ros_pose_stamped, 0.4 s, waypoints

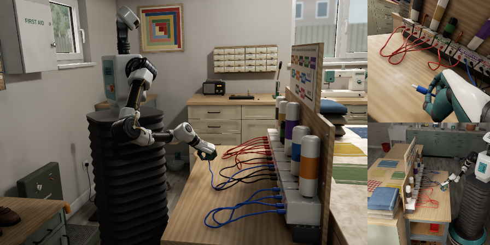R 264 -338 52, 22 17 -96, 80 -60 7, 0, tips 18 37 106, 19 52 108, 7 45 61, -10 42 55, -22 42 50. Base. Camera -645 -1515 593, 53 82 -22, 83 -55 -4
pose: {position: {x: 0.2641, y: -0.3379, z: 0.0518}, orientation: {x: -0.884, y: -0.445, z: -0.138, w: 0.029}}
gripper: {position: 0.0000}
thumb: {thumb_x: 0.0181, thumb_y: 0.0368, thumb_z: 0.1059}
index: {index_x: 0.0190, index_y: 0.0524, index_z: 0.1079}
middle: {middle_x: 0.0065, middle_y: 0.0452, middle_z: 0.0612}
ring: {ring_x: -0.0100, ring_y: 0.0422, ring_z: 0.0549}
little: {little_x: -0.0221, little_y: 0.0421, little_z: 0.0498}
base: {forward: 0.0000, left: 0.0000, turn_left: 0.000}

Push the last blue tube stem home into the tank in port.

pose: {position: {x: 0.2548, y: -0.4061, z: 0.0774}, orientation: {x: -0.962, y: -0.253, z: -0.035, w: -0.092}}
thumb: {thumb_x: 0.0217, thumb_y: 0.0631, thumb_z: 0.0864}
index: {index_x: 0.0256, index_y: 0.0275, index_z: 0.0865}
middle: {middle_x: 0.0065, middle_y: 0.0449, middle_z: 0.0619}
ring: {ring_x: -0.0100, ring_y: 0.0431, ring_z: 0.0546}
little: {little_x: -0.0216, little_y: 0.0418, little_z: 0.0499}
base: {forward: 0.0002, left: 0.0002, turn_left: 0.001}
